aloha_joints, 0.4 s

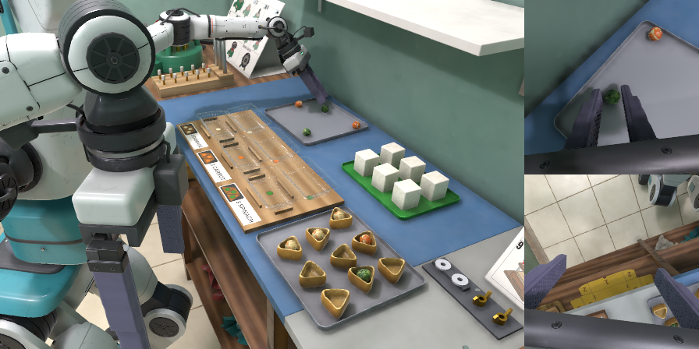R joints -5 120 31 106 -54 103 -150, 342 -376 262, 0 0 -100, 0 100 0, 128. L joints 99 78 -106 60 -63 53 -38, 562 626 56, 59 -11 -80, -19 -98 0, 28. Torso joints 258. Base. Camera 485 -688 616, -8 83 -55, 100 8 -1
[1.722, 1.363, -1.848, 1.044, -1.099, 0.932, -0.656, 0.22, -0.095, 2.087, 0.549, 1.846, -0.942, 1.795, -2.621, 1.00, 0.258, 0.000, 0.000, 0.000]

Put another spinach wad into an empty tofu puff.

[1.664, 1.333, -1.851, 1.016, -1.059, 0.881, -0.681, 0.22, -0.095, 2.087, 0.549, 1.846, -0.942, 1.796, -2.620, 1.00, 0.258, 0.000, 0.000, 0.000]
